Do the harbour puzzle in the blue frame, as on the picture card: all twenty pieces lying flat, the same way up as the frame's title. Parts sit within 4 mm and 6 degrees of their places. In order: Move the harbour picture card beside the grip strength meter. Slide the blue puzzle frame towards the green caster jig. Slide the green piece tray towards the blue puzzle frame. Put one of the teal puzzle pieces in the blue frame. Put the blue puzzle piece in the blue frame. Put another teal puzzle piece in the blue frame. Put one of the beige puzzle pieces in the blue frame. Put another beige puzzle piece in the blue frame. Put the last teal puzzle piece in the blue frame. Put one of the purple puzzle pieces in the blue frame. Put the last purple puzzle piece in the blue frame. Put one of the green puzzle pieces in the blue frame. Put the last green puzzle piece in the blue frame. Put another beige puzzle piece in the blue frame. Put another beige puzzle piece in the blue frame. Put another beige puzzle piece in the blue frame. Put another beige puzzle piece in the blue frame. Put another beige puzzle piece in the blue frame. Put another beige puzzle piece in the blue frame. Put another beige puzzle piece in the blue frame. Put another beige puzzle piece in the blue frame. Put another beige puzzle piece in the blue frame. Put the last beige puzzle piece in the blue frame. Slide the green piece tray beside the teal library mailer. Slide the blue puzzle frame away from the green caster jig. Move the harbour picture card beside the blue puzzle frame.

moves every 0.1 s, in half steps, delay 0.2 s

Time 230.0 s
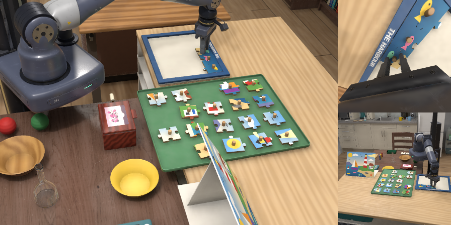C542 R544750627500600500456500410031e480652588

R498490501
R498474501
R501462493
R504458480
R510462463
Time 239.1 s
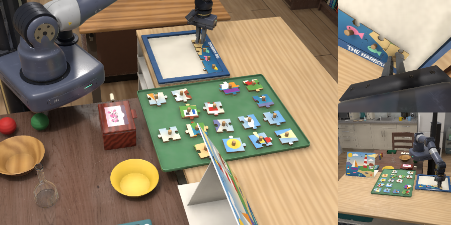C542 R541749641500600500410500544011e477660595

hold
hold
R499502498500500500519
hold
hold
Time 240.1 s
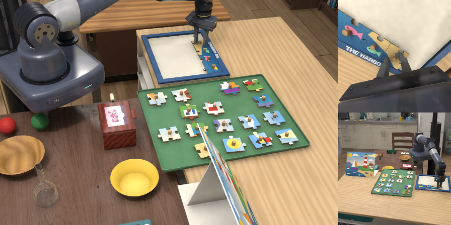C542 R541750641500600500410500544030e477661595

R499462492500498500500
R497458479498496501500
R497460460498490501500
R495470436496482502500
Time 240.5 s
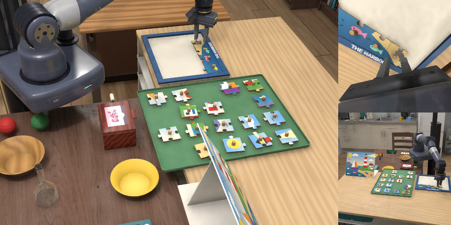C542 R541744640500600500410500543030e476657594

R495482412495476502500
R495488392493470503500
R495492382492466501500
R493494378492466501500
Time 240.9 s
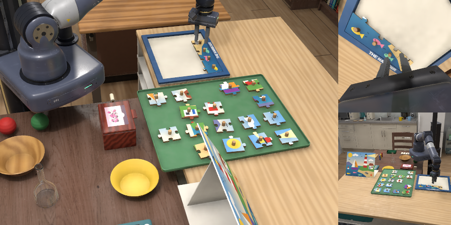C542 R540739622499600496403500526030e476640585

R493494378489466500500
R495496382489466500500
R495498382491468500500
R496498379491468500500
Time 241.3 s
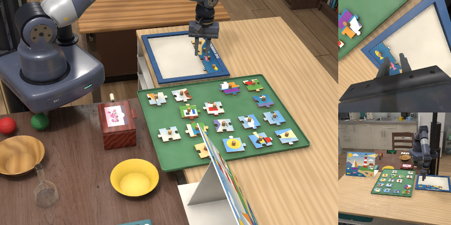C542 R539738598500599490400500503030e476631577

R497496381490466498500
R497498381490466498500
R495498382490466498500
R497498381490466498500
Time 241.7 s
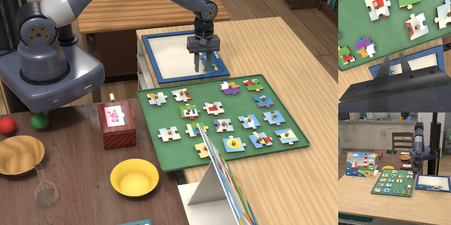C542 R538738569505598483403500475030e476622562

R497498381491466495500
R498498383491468495500
R497498381491468495500
R498498383493466494500
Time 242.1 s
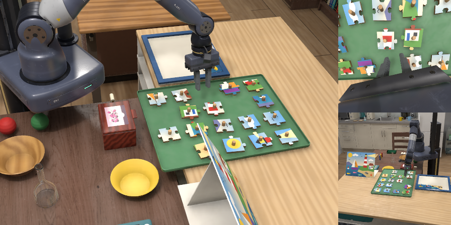C542 R538738546511597480412500453030e475618552

R498500384493466494500
R498502384493466494500
R498504383492466493500
R496506383492466493500
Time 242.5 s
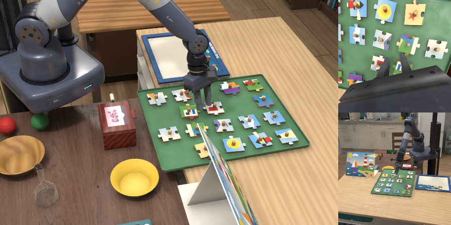C542 R537738520520596479427500432030e473615538

R495512392495470494500
R497516411495476494500
R499518435496480495500
R499518459498486496500
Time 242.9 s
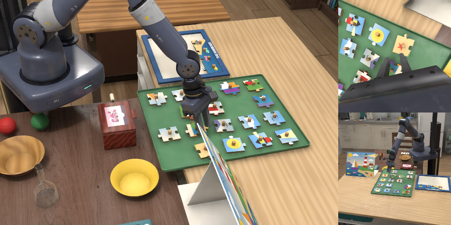C542 R537741494530593481446500416030e472617520

R496514477
R498504490499498498500
hold
hold
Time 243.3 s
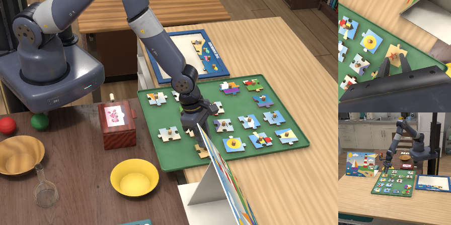C542 R537744488533593482452500412030e472620515

hold
hold
R496498502
R495498504
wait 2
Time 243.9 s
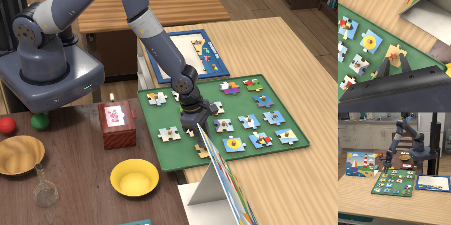C542 R537744488533593482452500412030e472619515

hold
R501508497
R503518497
R504520498
R504516498
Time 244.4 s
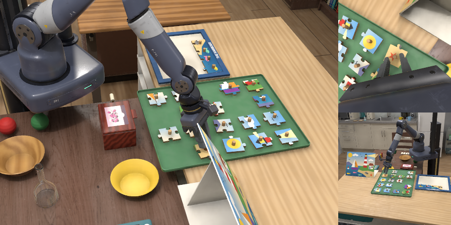C542 R537746488533593482452500412030e473620515

R503512497
R501506497
hold
R498498501
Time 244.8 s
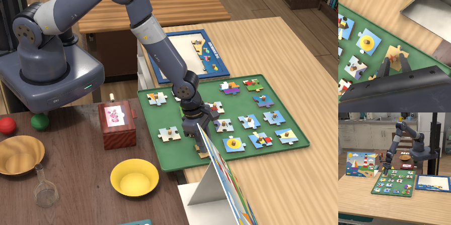C542 R538749487533593482452500412030e475623515

hold
hold
R497498499500500500470
hold
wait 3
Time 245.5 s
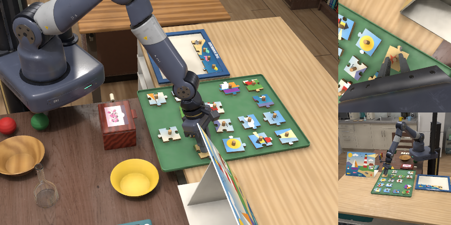C542 R538749487533593482452500412021e475624514

hold
R498490501
R498476501
R497460508
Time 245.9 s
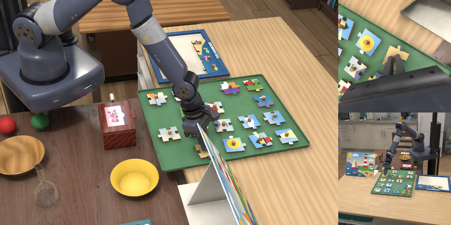C542 R538749487533593482452500412011e475624514

R496448520
R496450539
R498462563500502500500
R497476585
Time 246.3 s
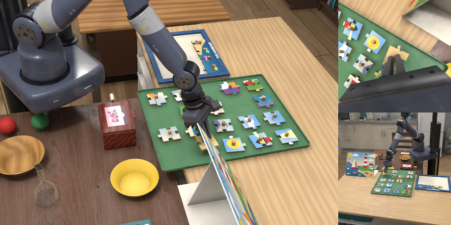C542 R538740490533593482452500412011e472618517

R498486606500502500500
R496490618500502500500
R496492618500502500500
R496494618
